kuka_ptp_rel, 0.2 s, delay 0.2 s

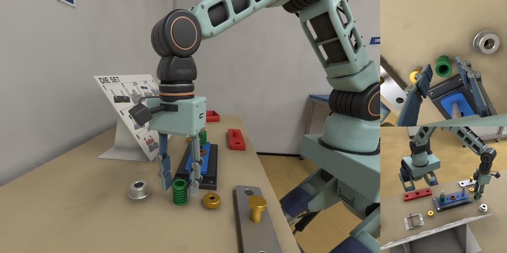R joints -4 36 18 84 -12 62 -37, 568 155 47, 1 0 -100, 88 -48 0, 52. Torso joints 252. Base. Camera 565 467 272, -7 -95 -30, -100 7 -1

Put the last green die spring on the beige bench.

PTP_REL {A1 -0.45, A2 -1.56, A3 -0.72, A4 -1.83, A5 1.16, A6 3.11, A7 3.69}
